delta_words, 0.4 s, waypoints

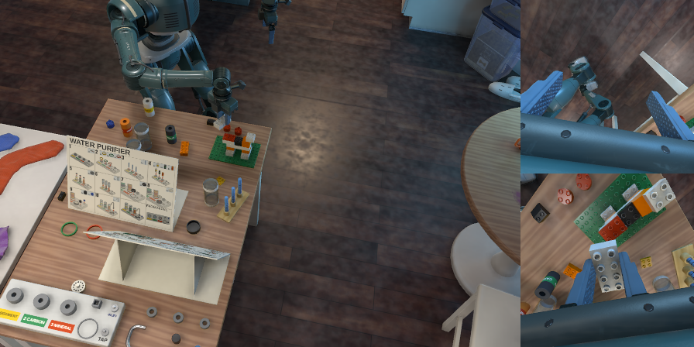R -89 1371 1244, 1 100 0, 76 -1 -65, 31. L 83 1325 1715, 0 100 0, 21 0 -98, 110. Base. Camera 1567, 3 81 59, 100 -4 0

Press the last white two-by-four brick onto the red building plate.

R right 0 close 30 L right 0 B501486528
